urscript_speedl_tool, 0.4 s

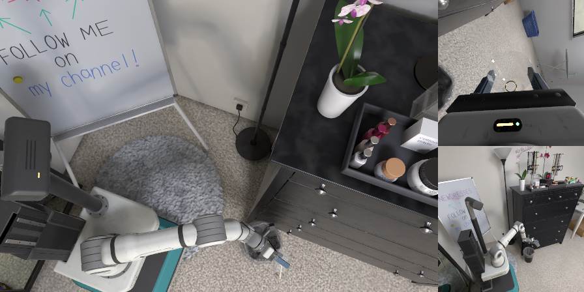R 280 1622 18, 76 43 -49, 17 -86 -48, 73. Camera 2151, 1 95 31, 100 -1 0

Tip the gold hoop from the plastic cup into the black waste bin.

speedl(in_tool([-0.030, -0.165, 0.064, 0.07, 0.26, -0.67]), a=5)
rq_move(97)
